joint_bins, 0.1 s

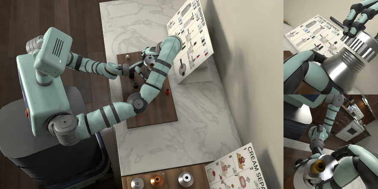R joints 103 27 -41 49 159 -137 -22, 573 -19 226, 0 0 -100, -60 80 1, 60, tips 12 2 105, 19 75 105, 4 75 105. L joints 40 15 -36 116 -8 -64 149, 575 -22 133, 58 -81 -9, -81 -58 0, 78, tips 13 9 104, 19 -84 106, 4 -80 106. Torso joints 144. Base. Camera 235 -810 1469, 16 45 -88, 92 -38 -3

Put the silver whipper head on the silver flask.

128 128 128 128 128 128 128 142 128 128 128 128 128 128 128 128 128 128 128 128 128 128 128 128 200 128 128 128 128 128 128 128 128 128 128 128 128 128
